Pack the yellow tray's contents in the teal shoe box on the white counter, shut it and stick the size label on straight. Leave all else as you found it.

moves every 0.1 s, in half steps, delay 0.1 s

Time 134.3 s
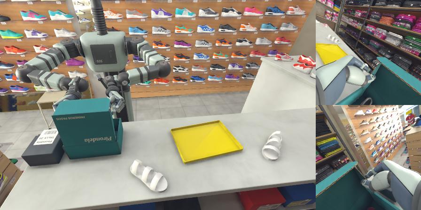C536 R398603367547529416413501451000t512532604i514546606m506538553r492536547e327583430 L446602374473529408404500528000t513467604i513452606m506462553r492463547e503586450

R503532526506486502500 L493530526506512498500
R501534524508484502500 L495532524506516498500
R499534524508482502500t503511496 L495532522506518498500
R499536522506480504500 L497534520506520498500
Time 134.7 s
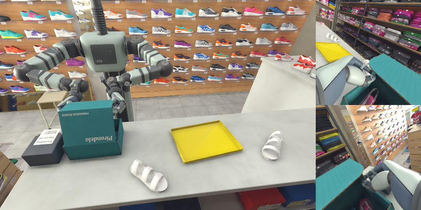C536 R398609373552533421417501445000t512532604i515546606m506538553r492536547e322582432 L446609379467533411406500535000t512468604i514453606m506462553r492463547e507585452

R499538518506478504500 L497536518506522498500
R499540518506478504500 L495536516506522498500
R497540514506478504500 L495538514508522498500
R495540512506478504500 L498538510508522498500t502486495
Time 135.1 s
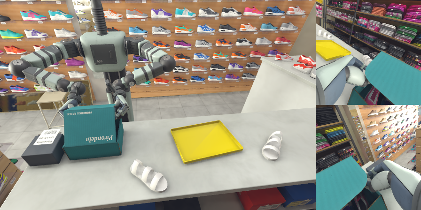C536 R397617376561537430425500434000t512530604i515546606m506538553r492536547e321572432 L446616383457536418412500547000t512470604i513453606m506462553r492463547e509575452

R498534510506482502500 L498534508506518498500
R498524506506486502500e508468494 L498524504504514500500
R500514504e506484498 L498512502
R502506504e500498500 L498504502
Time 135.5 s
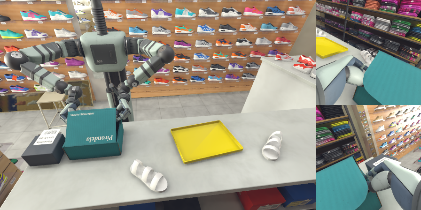C536 R396623377567540437431501427001t512528605i515546606m506538553r492536547e324564430 L446622384449539423417500555001t513471605i513453606m506462553r492463547e505563449

Rt503516495e500504502
Re498502500
Re498504502
hold
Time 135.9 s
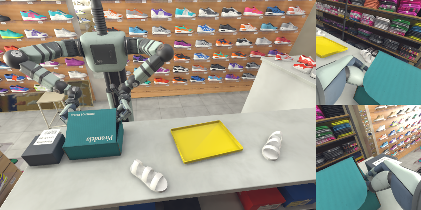C536 R396623377567540437431501427001t512528605i515545606m506538553r492536547e324564430 L447623384449539423417500555000t513471605i513453606m506462553r492463547e505563449

hold
Rt502512496i501486495 Lt500488496i502513495
Rt501504499i500495499 Lt500496499i501504499
Rt500499500i501500500 Lt500501500i500499500
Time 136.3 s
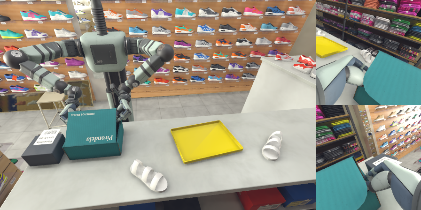C536 R396623377567540437432501427001t512528605i514545606m506538553r492536547e324564430 L447623384449539423417499555001t513471605i513453606m506462553r492463547e506563449

Ri501501500
Ri501501500 Li500499500
R500500502500498500500t500500499i500501500 Lt500501500
Rt500498499i500502499 Lt500503500i500497500
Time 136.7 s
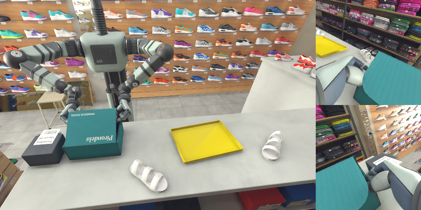C536 R396624378568541439433501426005t513526605i515548607m506538553r492536547e324564430 L446623384448539424417499556004t513473605i513451606m506462553r492463547e505563449

Rt500494500i499508499m500499503r500499502 Lt500507500i499492499m500501502r500501502
Rt500491500i498513498m500499506r500498505 Lt500511499i499488498m500502504r500501504
Ri498514497m500499506r500498505 L500498502500500498500t500507500i499488498m500501506r500501504
Rt500496500i498511498m500500505r500499505 Lt500503500i500491499r500501505
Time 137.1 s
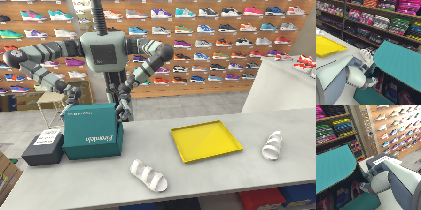C536 R396623378568540439433501426017t513518604i513559604m506536558r492534551e324564430 L446623384448540424417499556017t513482604i512440604m506464557r492464550e506563449

R498500502t500501500i498507499m500500504r500500504 Lt500499500m500500505r500501504
Li500502501r500501504
Ri499502501 Li500504501
Ri499500501 Li500504501
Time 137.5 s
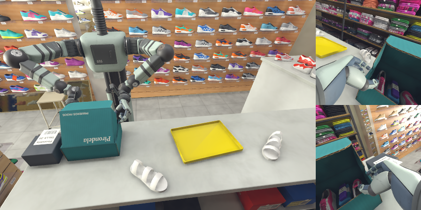C536 R396623378568540439433501426019t513518604i512564603m506536562r492534555e324563430 L446623384448540424417500556018t513481604i512437605m506464561r492466555e506563449

Ri499500502
Ri499499501
Ri499499501 Li500501500
Ri499498501
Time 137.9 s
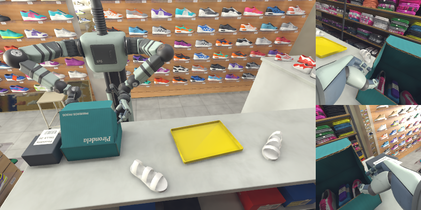C536 R396623377568540439433501426018t513519604i512562605m506536562r492534555e324563430 L446623384448540424417500556017t513481604i513440605m506464562r492466555e506563449

hold
R500502504
R499502512i500498500 L499498512
R499500524 L499496524
R496498538 L496494536
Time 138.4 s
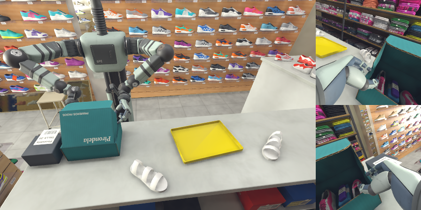C536 R396623379568540439433501426017t513519605i512561606m506536562r492534555e325562430 L446623386448540424417500556016t513481604i513440605m506464562r492466555e506563449

R492494546 L498492544500502500500
R480486537500494500500 L510486541500508502500
R463480522500488500500e574396502 L523480529500512502500
R458478508500490500500 L527482517500512500500
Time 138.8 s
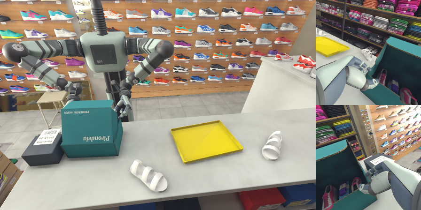C536 R393620387571540443437501422017t513519605i512560606m506536562r492534555e336545430 L448620394444539427421499561016t513481604i513440605m506464562r492466555e498547448

R462482498498492500500 L530490507502508498500e378402490
R466486494498492500500 L530490501502506498500e370440492
R474482493498492500500e496486508 L534494504502506498500e346474486
R474484497500492500500e469492510 L532486502500508498500e339514484
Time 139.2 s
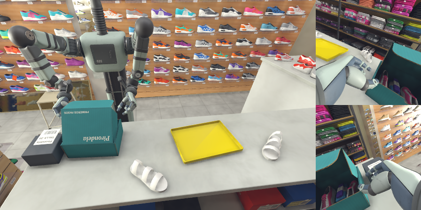C536 R386617386575540447442501419017t513519605i512560606m506536562r492534555e343537431 L454617395440541431424499565016t513481604i513440605m506464562r492466555e466531446

R472484499500492500500 L528482501500508500500e379550482
R472480495498488500500 L528476499498510500500e455554478
R471472485498482500500 L539468490498516500500e555512487
R467462476500478500500 L549460484498522502500e604474503
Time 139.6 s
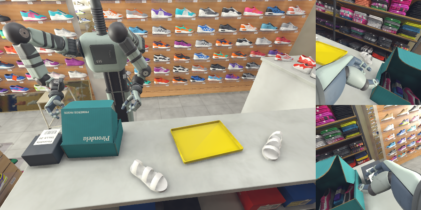C536 R380614384579540453449501414017t513519605i512560606m506536562r492534555e336534435 L458613394436542436429500571016t513481604i513440605m506464562r492466555e456537442

R467460476500478502500 L551458483498522502500e595464519
R471464477500478502500 L539462482500522500500e571466526
R475470477500482500500 L525468483500518498500e547474520
R485484487500490500500 L512484491
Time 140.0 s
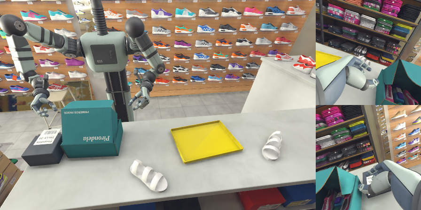C536 R374606378585541467463500407017t513519605i512560606m506536562r492534555e333528440 L468605390426541447442500582016t513481604i513440605m506464562r492466555e472530447

R494496498 L502496498500502500500
hold
hold
hold
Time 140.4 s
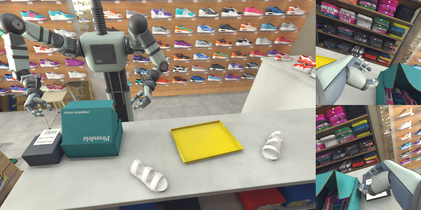C536 R372605377586541469466501406017t513519605i512560606m506536562r492534555e332527441 L469604389424541449444500583016t513481604i513440605m506464562r492466555e473530447

hold
R502498504 L500498504
R504498504 L500500504
hold
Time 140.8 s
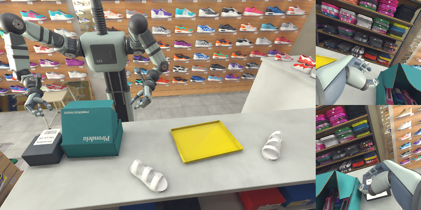C536 R373604377586541469466500406017t513519605i512560606m506536562r492534555e332527441 L469604389424541449444500583016t513481604i513440605m506464562r492466555e473530447

hold
R506494506496492508500 L500494494496510492500t500501500i500499500e512498505
R509486510489480515500t500497500i500503500 L499488480491522482500t500504500i500496500e528496509
R517478515481468523500t500495500i500505500 L500484466485534473500t500505500i500495500e541496512
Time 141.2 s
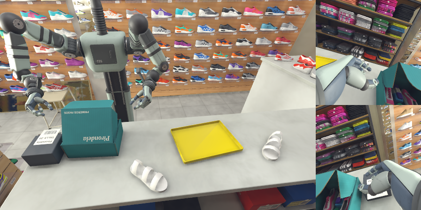C536 R373604378586543472470497405017t513519605i512560606m506536562r492534555e333526441 L468603388424544452449504586017t513482604i513440605m506464562r492466555e476529448

R523474517477458529500 L500480456482542465500e547502512
R525474519476456533500 L498478452480544461500e530512501
R525472519476456533500 L496478454480544461500e518518493
R525474521476454533500 L494478454480546461500e518526491
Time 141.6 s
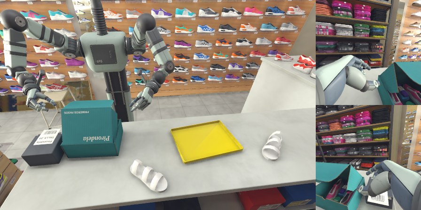C536 R379598382578561491508476403024t513514605i512565606m506536562r492534555e337522443 L468599377426561472487528595024t513486604i513435605m506464562r492466555e483531449

R525474521476454533500 L496478454480546461500e515534485
R525474521476456531500 L496478454480544461500
R527472521476456531500 L492478454480544461500
R527476519476456531500 L484482459480546463500e527562485
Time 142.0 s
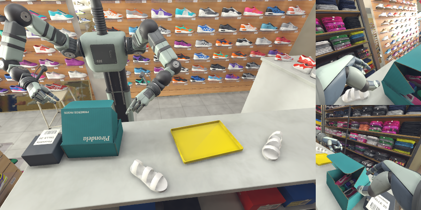C536 R383594386565576502542466416024t513514605i512565606m506536562r492534555e344517445 L468596368438577484525539589024t513486604i513435605m506464562r492466555e486539445

R531478518476456531500 L478482463480546463500e535576486
R541484514478458531500 L471486473480542463500e515578481
R554490509476456533500 L453494486478544461500e491574476
R562496505476454533500 L432502497478546461500e469556476
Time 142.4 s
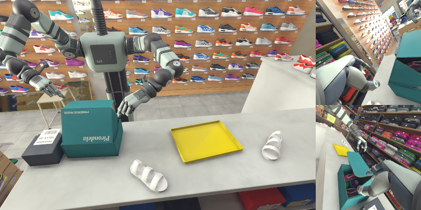C536 R393590389539592504578469446024t513514605i512565606m506536562r492534555e356514447 L461594360462592490569536563024t513486604i513435605m506464562r492466555e489554441

R568500501476456531500 L418506506480544461500e449532477
R570502499476456531500 L407510511480544461500e437520479
R570504499476456533500 L405512515480546461500
R570506499476456531500e554516499 L409514515480546463500
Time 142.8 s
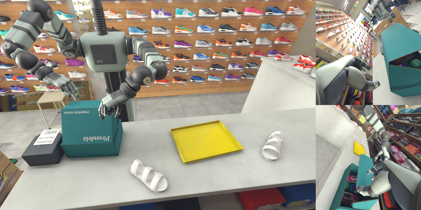C536 R406591388518598498596482477024t513514605i512565606m506536562r492534555e372516448 L445596360484598486592521535024t513486604i513435605m506464562r492466555e477558437

R568508501479458529500e542516496 L413514518482542465500
R546518500483472519500e524516493 L435516523487528475500
R524532499488486509500e511516489 L459516528493514488500e470504499
R510540502486494501500e506510494 L478516531498504496500e482494499
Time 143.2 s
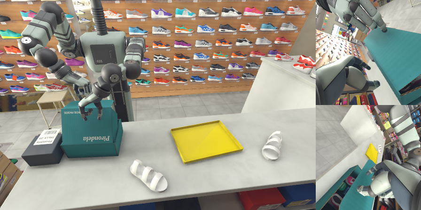C536 R418594387502599486600499503024t513514605i512565606m506536562r492534555e378519448 L430600362501597477600501508024t513486604i513435605m506464562r492466555e466559435

R504544506482498499500e508502500 L490514534504500500500e488486501
R500546506476500499500e508500504 L498510532506500500500e490488501
R500546504472500499500e508502502 L503510526506500500500e490490501
R500546500470500497500e506506496 L501512522506500500500e488490501
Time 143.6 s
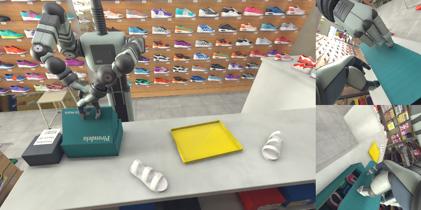C536 R419604387502596471600500505024t513514604i512565606m506536562r492534555e380518449 L428603367501598479600500507024t513486604i513435605m506464562r492466555e463556436

R500546498468500496500e502508490 L499512522506500500500e486488501
R500546494462502498500e495512486 L497516522506500500500e482488503
R500544492458502498500e487518477 L499518522506500500500e478486503
R498542502466500498500e481522471 L499524526e466480506
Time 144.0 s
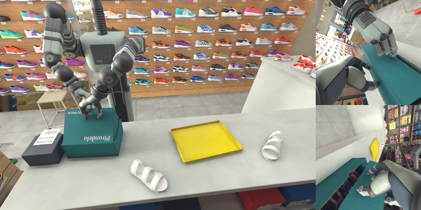C536 R419616385503582443600500505024t513514605i512565606m506536562r492534555e379520447 L428606371501599484600500507024t512486604i513435605m506464562r492466555e458552437

R498538510480500499500e480524469 L499530528e457478510
R497528512i500500499e481520475 L499530526e468486508
R500514510e485512483 L499524520e484496505
R502504506
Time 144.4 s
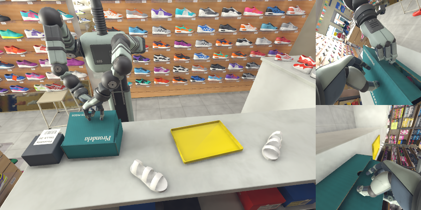C536 R418622386503577436600500505024t513514605i513564605m506536562r492534555e376523442 L427612374501599484600500507024t512486604i513435605m506464562r492466555e450547439

R502500502498500500500 L502504508
hold
Lt502500500i500501500
R498498504t500502500
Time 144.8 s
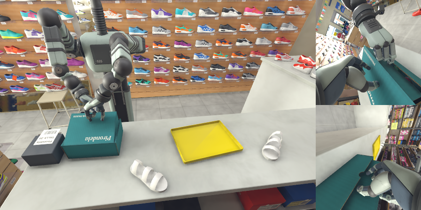C536 R419622387503576435600500505024t513514605i513564605m506536562r492534555e375523442 L427613375501599484600500507024t511486604i512435605m506464562r492466555e450547439

R493492516t500505500i500496501
R488484533502500498500 L500500504t503500500
R478478547502504494500t500504500i500496500
R467478554503508486500t500503499i500497499
